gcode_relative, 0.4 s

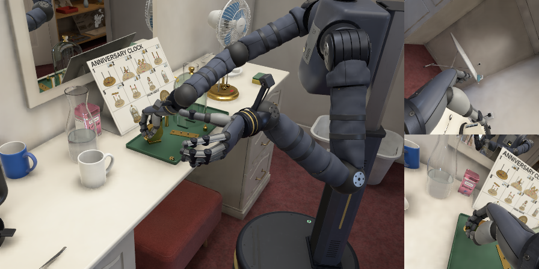R 633 90 76, 20 7 -98, 81 -57 12, 4, tips 14 37 124, 24 57 125, 6 54 125, -10 42 58, -22 41 53. L 447 562 380, 97 20 12, 19 -98 10, 96, tips 15 12 123, 21 -106 124, 4 -106 125, -13 -107 122, -28 -104 102. Camera 373 1229 762, 5 -86 -51, -99 -9 5

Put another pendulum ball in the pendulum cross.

T1 G91 G1 X45.6 Y-54.3 Z53.1 A0.4 B0.9 C-0.1 S0.0
T1 M100 (thumb) -0.1 -0.9 0.9
T2 G91 G1 X0.1 Y0.0 Z0.0
